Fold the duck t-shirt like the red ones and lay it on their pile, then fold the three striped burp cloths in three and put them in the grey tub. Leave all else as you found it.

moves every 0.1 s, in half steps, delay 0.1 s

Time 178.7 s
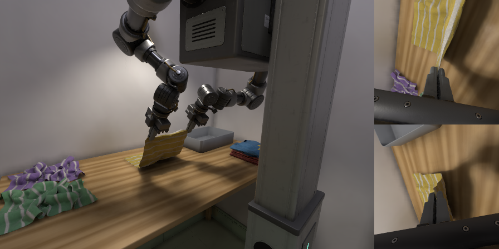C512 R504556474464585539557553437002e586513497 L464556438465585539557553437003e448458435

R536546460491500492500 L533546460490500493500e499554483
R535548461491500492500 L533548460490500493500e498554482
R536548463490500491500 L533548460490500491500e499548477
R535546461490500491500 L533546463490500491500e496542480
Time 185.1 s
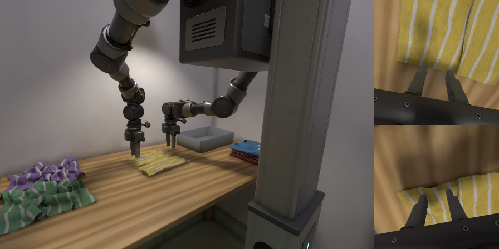C512 R479585500500600500567500425036e544521460 L438585464500600500567500426036e433474419

hold
L500498500
hold
Re504514501 Le491502498
R500498500e506524503 Le486504498
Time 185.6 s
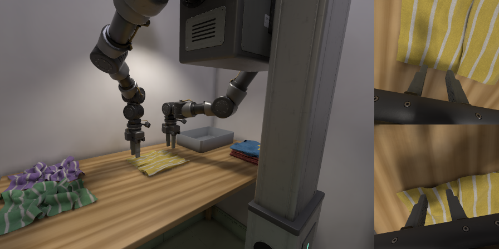C512 R479585500500600500567500425036e544521460 L438585464500600500567500426036e433474419

Re506530503 Le484504497
Re503530503 Le484504497
Re503534503 Le483508495
Re503538505 Le483510495
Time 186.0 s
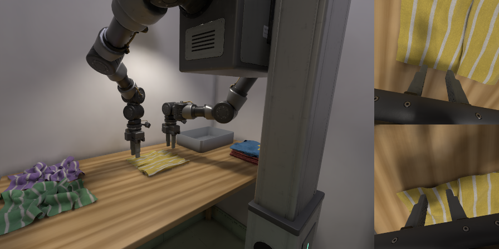C512 R479585500500600500567500425036e545527461 L438585464500600500567500426036e430475419

Re502540507 Le481508497
Re500540508 L500498500e481508497
Re500540508 Le483510495
Re500538508 Le486512495
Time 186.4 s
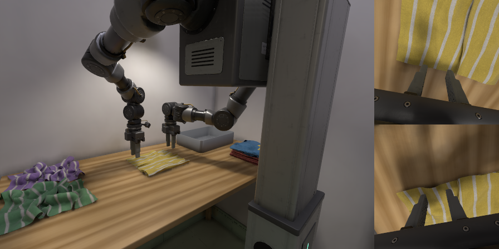C512 R479585500500600500567500425036e546535462 L438585464500600500567500426036e426477418

Re499538510 Le487512496
Re499536510 Le487510496
Re498532509 L500500500e490510496
Re498528509 Le491510498
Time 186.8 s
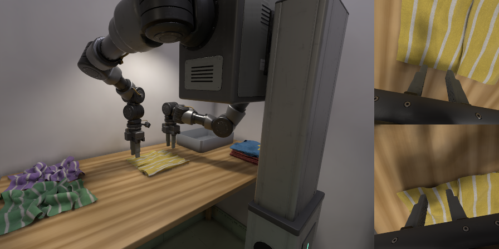C512 R479584500500600500567500425036e546544464 L438584464500600500567500426036e423479417

R500502500e497522506 Le494508497
Re499518504 L500502500e494506497
Le497504497
hold
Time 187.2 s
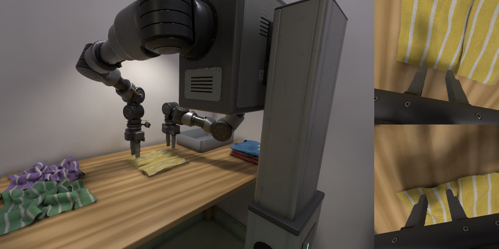C512 R479585501500600500567500425036e545549465 L438585465500600500567500426036e421481417

hold
hold
hold
R492502509 L492500509
R481502521 L481502521
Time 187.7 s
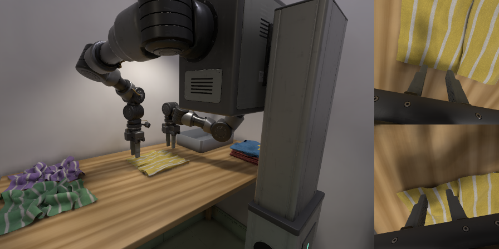C512 R479585501500600500567500425036e545549466 L438585465500600500567500426036e421481417

R468502533 L468502533
R460502542 L460504542
R456502546 L456502546
R456502544 L457502545
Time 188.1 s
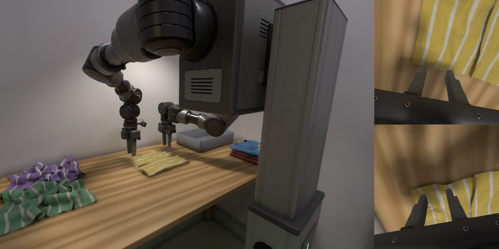C512 R471585508501600500567499425036e538544469 L431585472500600499567500426036e425482420

R465500536 L464502537
R475500525 L476502527
R488500513 L488500513501500501500
L496498504
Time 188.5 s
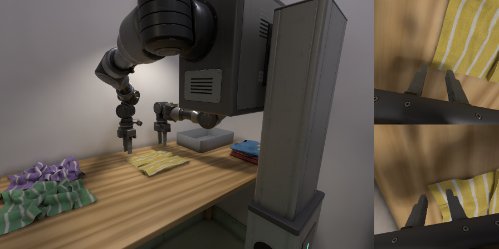C512 R464586515501600500567499425036e530536473 L424586479500600499567500426036e433485426

hold
hold
R497506503 L499508501
R496516504499500499500 L500516503499500499500
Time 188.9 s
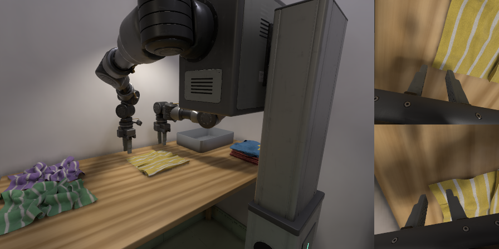C512 R464586515500600500567500425036e529536473 L424585479500600500567500426036e433485426

R493524505 L502526504497500497500
R495530503497500497500 L500532506497500497500
R497534503497500497500 L500534503
R497532503 L500532500499500499500
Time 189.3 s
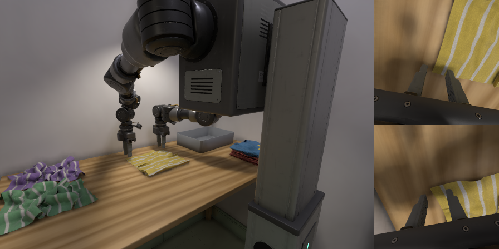C512 R463591516502600498567497426036e527533474 L424591480502600498567498426036e439491429

R500526500 L500526500
R500518500500500500495 L501518501500500500495
R501510499 L501510499
R501506499500500500490 L501504499500500500490
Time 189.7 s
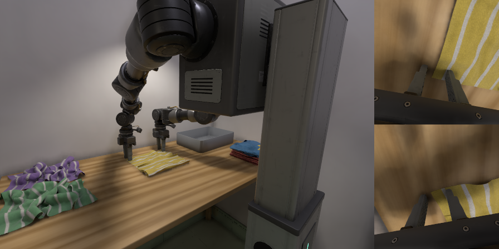C512 R463596517502600498567497426036e525531474 L424596480502600498567497426036e445497431

R501506499 L501506499
R503506500500500500493 L501506499500500500495
hold
R503506500500500500494 L501506499500500500492
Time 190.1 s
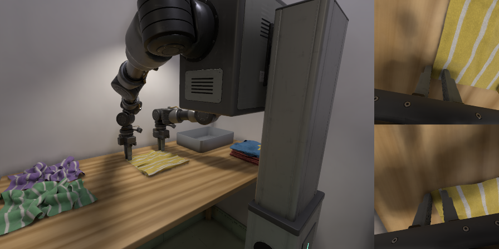C512 R463596516502600498567497426019e525532474 L425596480502600498567497426021e445497430

R504506498
R505506497499500499495 L501506496500500500495
hold
R503506497500500500496 L501506496500500500496
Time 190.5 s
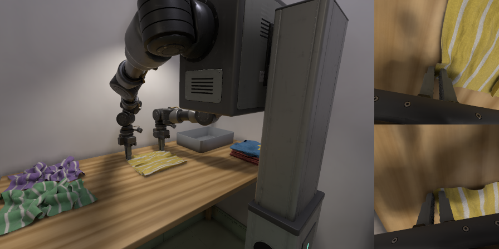C512 R464596516502600497567497426010e526533474 L425596480502600498567497426011e443496430

R504506496 L503506497
L504506496
R504506498
R504506498 L504506496
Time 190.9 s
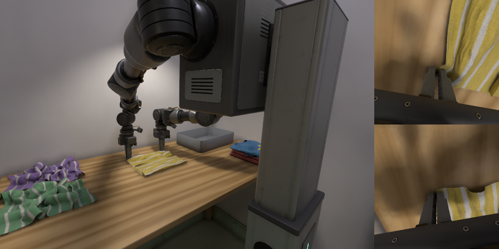C512 R464596515502600498567497426004e527534473 L425596479502600498567497426008e442495429

hold
hold
hold
R504496498503500500500 L500498492500500503500
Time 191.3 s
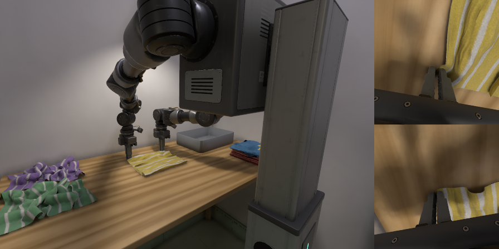C512 R464596515502600498567497426004e527534473 L425596479502600498567497426008e441495429

R507482495507500504500 L498484490505500507500
R511468491510500509495 L499468486510500509500
R513456485515500513500 L503454484515500513495
R517452481515500513500 L509450481515500513500
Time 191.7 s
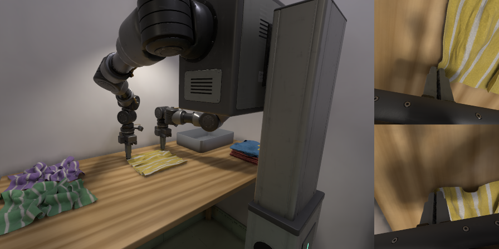C512 R466591514497600504567505426002e532539471 L425591477496600503567505426003e432490424

R520454478515500513500 L516454479516500512500
R523460477515500513500 L520458478516500512500
R524464473515500513500 L524462473515500513500e467466471
R527468470513500512500 L529470470513500512500
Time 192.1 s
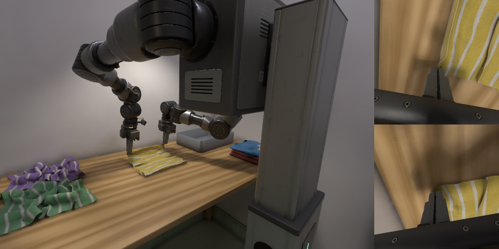C512 R470581509487598515565520427001e543547469 L429581472486598515566520427002e419482414

R529474470513500512500 L531474469513502512500
R532482467513500512500 L531480466513500512500
R532486464513500512500 L532486464513500512500
R533490463513500512500 L533490463512500513500
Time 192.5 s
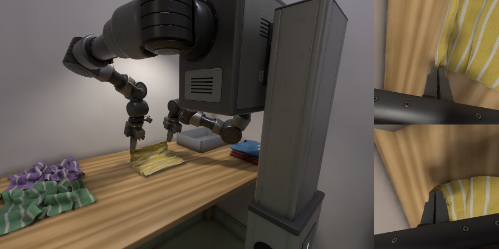C512 R477576502478594525563534430001e556552469 L435576465478594525563534430002e415478410

R533492463512500511500 L533494463511500512500
R533498463512500511500e561508522 L533498463512500511500e514506515
R532504464510500509500e558502528 L533504463512500511500
R532512464509500511500e559492539 L532512464510500509500
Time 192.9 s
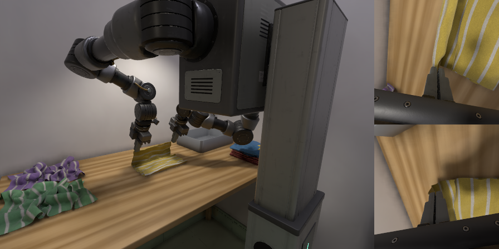C512 R484575494470589534560546434001e570555474 L442575457470589534560545434002e416479411

R531518466509500511500 L531520466509500511500
R531524466509500508500 L531526466509500511500
R528526469509500508500 L531528469509500508500e553530542
R527530470507498507500 L527530470507500507500e562522548
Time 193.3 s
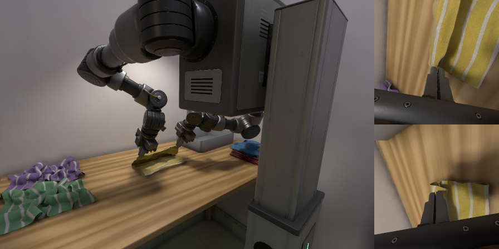C512 R490579486464584541556554437001e581550486 L449579450464584540556554437002e422485417

R524534470506498505500 L523532472506500505500e568520547
R521538471503500505500e478450558 L523538472506500505500e568530544
R518538473503500505500e456444555 L521540476504498504500e561544531
R516534479e443448543 L516534482504498504500e548546516
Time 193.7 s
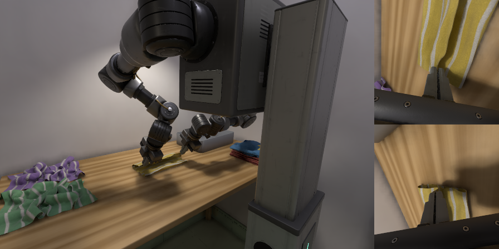C512 R496587480460580544553560440001e580539501 L455587444461580545553560440002e435490427

R511526488501500501500e443460527 L509526487e533536508
R505516497503500500500e467478510 L505514491500500503500e519520503
Re490494502 Le507508501
L501500501
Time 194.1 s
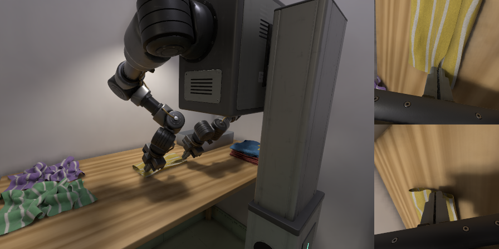C512 R498591478459579546553562441001e569530509 L456591441459579545553561441002e443497429

hold
hold
L499500499
hold
hold
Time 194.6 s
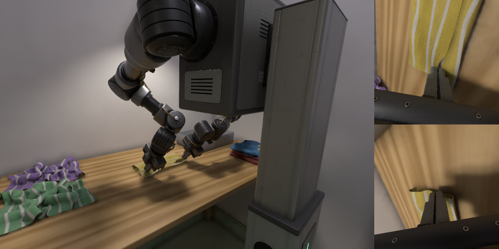C512 R498592478459579546553561441001e569530508 L457591442459579545553561441002e443498429

R501500496496500496500 L503502497497500497500
R504500493491500492500 L504502496493500493500
R508502491487500488500 L505502491487500488500
R507502493484500485500 L508502491483500483500
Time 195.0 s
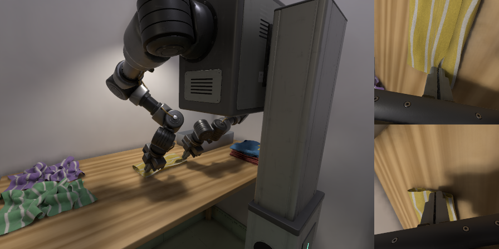C512 R498592477462582543555558439001e575536504 L457592441460581543554559440002e440496428

R508504491482500484500 L508502491482500481500e438478461
R507504493482500484500 L508502491482500481500e441494452
R505504494482500484500 L508504491481500483500e446506452
R507504493482500484500 L507504493481502483500e453508453
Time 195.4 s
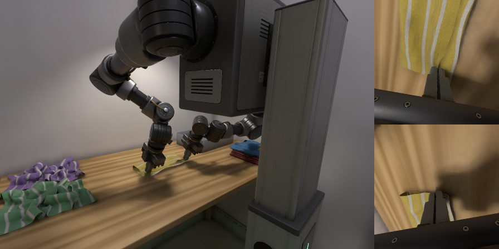C512 R500592476472591531561542433001e586552483 L459592439471590532560543433002e428493420

R505502494485500487500 L505502494484500485500e468504466
R501502496490500491512 L504502496488500489511e482500481
R498500496491500489500 L503500500488500489500
R497498497489500488530 L501498501487500488529
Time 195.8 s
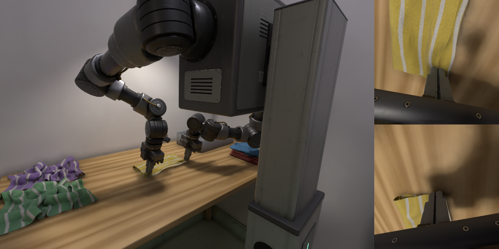C512 R501593475481596521564528429001e584558471 L460593438481596521564528429002e422494413

R494496500488500489500 L497498503488500489500
R496498502490500491523 L497498503490500491526
R496498502491500492500 L497498503492500491500
R497500503493500493500 L499498504494500492500
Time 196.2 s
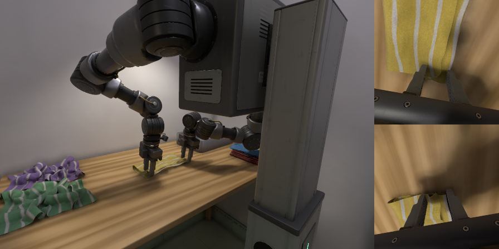C512 R500593474489599512566517427045e579559467 L460593438488599512566517426045e419492411

R499500501494500495500 L499500501494500495500
R499500501496500496500
L500500500499500499500
hold
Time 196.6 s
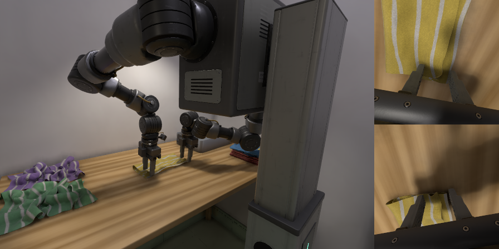C512 R500593475493599508567510426046e575559465 L459593439493599508566511426047e418491410

hold
R500500497 L506500500499500499500
R498502496499500499500 L510504498
R500506497 L508508500499500499500
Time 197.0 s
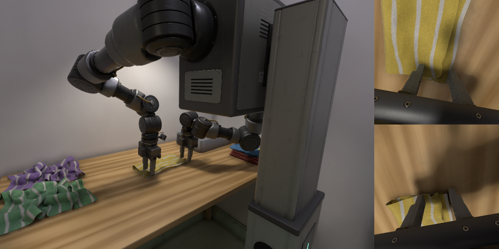C512 R500593475493599507567510426046e575559465 L460593439493599508566510426047e418491410

R499510499499502499500 L506510500
R499516499 L503514500
R500518500500500500494 L500518500500500500494
R500512500
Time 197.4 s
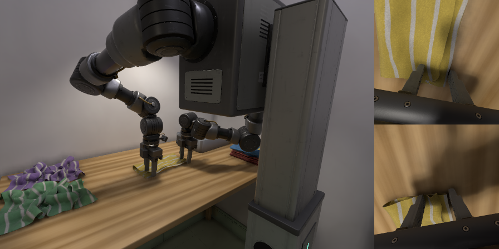C512 R499595474494600506566509426046e574559463 L461595439494600507566509426047e419493411

R499508501500500500489 L499510501500500500490
R495508506500500500500 L496508504500500500492
R495506509500500500490 L493508507500500500490
R495506509501500501490
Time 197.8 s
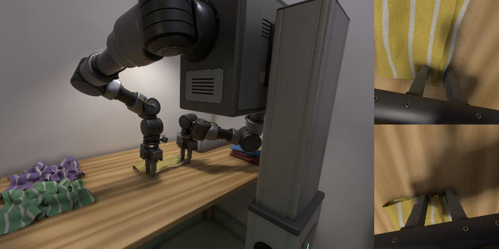C512 R500595474495600506567508426036e574559462 L461595438494600506566509426033e419494411

R497506503500500500496 L493508505500500500495
R497506503
R497506506500500500490 L495508503501500499493
hold
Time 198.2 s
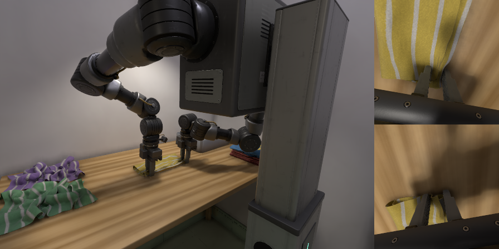C512 R499595475494600506567509426023e574560462 L461595439494600506566508426022e419493411

R499506504500500497493 L496506502500500500494
R499506504 L495506503
R499508504500500500494 L496508504500500500494
R499508504500500500494 L495508503500498500494
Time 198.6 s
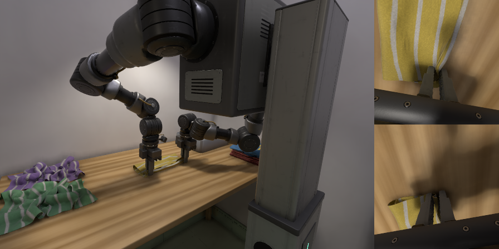C512 R498595475494600506567509426012e573559462 L460595440494600507566509426012e419493411

R499508504
R497508506 L495508503
R496508504
L495508503
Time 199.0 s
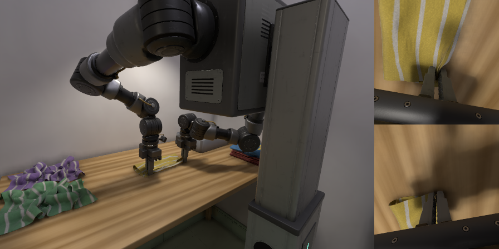C512 R498595476494600506567509426005e573559462 L460595440494600507567509426009e419493411

R499508504
hold
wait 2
R499490504504500501500 L495492503503500503500e500486506
R497472506509502505500 L492472506507500507500
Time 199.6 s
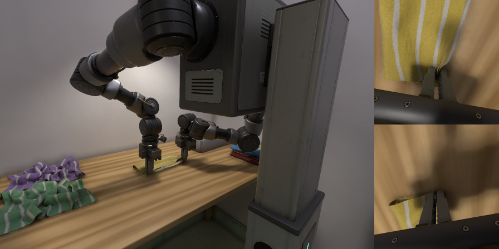C512 R498595476494600506567509426004e573559462 L460595440494600507567509426009e419493410

R493448507512500511500 L493448510512500511500
R495430506515500513500 L493428510515500513500
R495422506516500515500 L491422510516500515500
R492424509516500515500 L488424513516500515490
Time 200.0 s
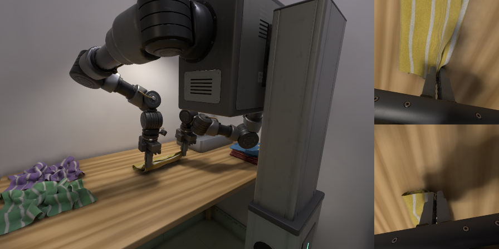C512 R497585478487598515566520427003e574557471 L458585442487598515566520427006e419485413

R488426513516500515500 L485426519516500515500e514440523
R483426519516500515500 L481426524516500515500e519422530
R481428524515500513500 L479428524515500516500e530412532
R476428527514500515500 L476428527515500516500e528418525
